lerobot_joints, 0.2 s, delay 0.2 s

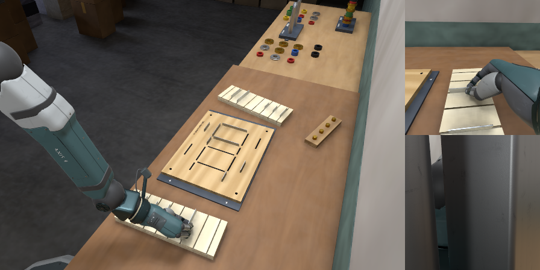R joints 81 53 111 -36 54, 187 -598 37, 54 -34 -77, -52 -85 1, 0, tips 15 41 123, 17 54 125, 6 44 71. Torso joints 708. Base. Camera -240 -762 769, 72 20 -66, 27 -96 0
{"j1.pos": 81.4, "j2.pos": 52.8, "j3.pos": 110.5, "j4.pos": -35.7, "j5.pos": 53.9, "grip.pos": 0, "thumb_x.pos": 15.1, "thumb_y.pos": 41.4, "thumb_z.pos": 123.4, "index_x.pos": 17.3, "index_y.pos": 53.6, "index_z.pos": 124.6, "middle_x.pos": 6.1, "middle_y.pos": 43.5, "middle_z.pos": 71.2, "t1.pos": 707.6, "forward.pos": 0.0, "left.pos": 0.0, "turn_left.pos": 0.0}

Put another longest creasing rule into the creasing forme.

{"j1.pos": 81.8, "j2.pos": 49.0, "j3.pos": 109.8, "j4.pos": -31.2, "j5.pos": 54.3, "grip.pos": 0, "thumb_x.pos": 16.9, "thumb_y.pos": 51.9, "thumb_z.pos": 119.9, "index_x.pos": 18.6, "index_y.pos": 44.5, "index_z.pos": 120.8, "middle_x.pos": 6.1, "middle_y.pos": 43.6, "middle_z.pos": 67.2, "t1.pos": 707.6, "forward.pos": -0.1, "left.pos": 0.0, "turn_left.pos": 0.0}
